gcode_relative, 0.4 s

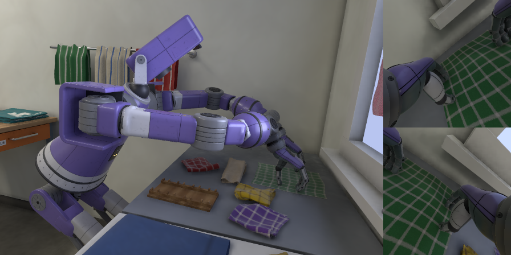R 673 86 795, 0 0 -100, 99 -13 0, 45, tips 15 17 124, 21 77 125, 4 77 125, -13 77 122. L 698 268 795, 0 0 -100, -99 13 0, 45, tips 15 -17 124, 21 -77 125, 4 -76 125, -12 -78 122. Base. Camera 503 -798 1157, -22 95 -21, 97 23 6

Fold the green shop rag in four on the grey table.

T1 G91 G1 X0.0 Y0.0 Z-1.8 A0.0 B0.0 C0.0 S38.9
T1 M100 (thumb) -0.1 3.6 0.0
T1 M100 (index) 0.0 -4.6 0.0
T1 M100 (middle) 0.0 -3.7 -0.2
T1 M100 (ring) 0.0 -4.1 0.0
T2 G91 G1 X0.2 Y-0.1 Z-1.9 A0.0 B0.0 C0.0 S39.3
T2 M100 (thumb) -0.3 -4.0 0.2
T2 M100 (index) -0.8 3.3 0.0
T2 M100 (middle) 0.0 4.2 -0.1
T2 M100 (ring) 0.0 3.8 0.0
